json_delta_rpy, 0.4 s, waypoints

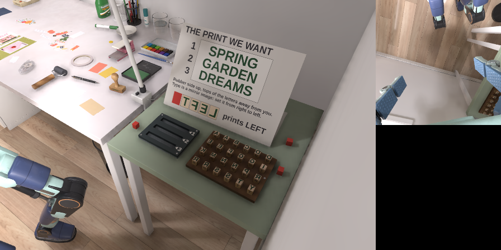R 293 -190 333, 0 0 -100, 0 100 0, 138. Base. Camera 663 -402 673, -3 70 -71, 100 3 -1

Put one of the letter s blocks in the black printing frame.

{"arm": {"position": {"x": 0.3, "y": 0.2, "z": -0.1}, "rotation": {"roll": 0.1, "pitch": 0.0, "yaw": 0.0}}, "base": {"forward": 108.1, "left": -58.1, "turn_left": 5.6}}
